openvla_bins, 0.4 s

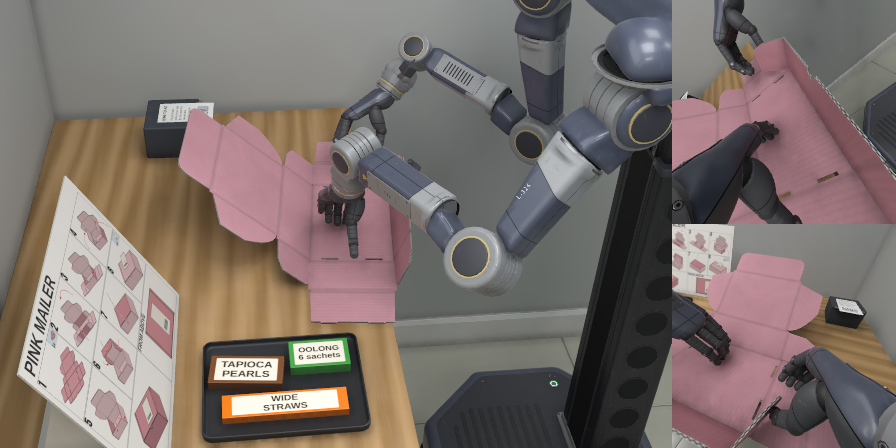R 51 -138 1867, 0 99 13, -100 0 -1, 37, tips 14 20 124, 21 72 125, 4 72 125, -12 72 122, -27 74 109. L 22 27 1700, -5 91 40, 13 40 -91, 96, tips 15 26 115, 21 -120 115, 5 -119 117, -12 -121 113, -28 -117 92. Base. Camera 1080, 1 -79 -61

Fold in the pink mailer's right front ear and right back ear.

147 151 85 127 127 128 90 128 128 128 128 128 128 128 128 128 128 128 128 128 128 128 128 128 128 128 128 128 255 128 128 128 128 128 128 127 127 128 128 128 128 128 128 128 128 128 128
